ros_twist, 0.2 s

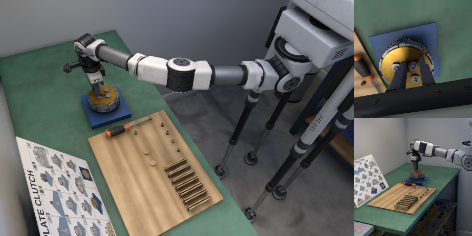R 787 -409 105, 0 0 -100, -1 -100 0, 26. Base. Camera 932 410 933, -35 -52 -78, -87 49 7

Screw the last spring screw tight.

twist: {linear: {x: 0.001, y: -0.003, z: 0.002}, angular: {x: 0.00, y: 0.00, z: -1.27}}
gripper: {position: 0.000}
cmd_vel: {linear: {x: 0.000, y: 0.000}, angular: {z: 0.00}}
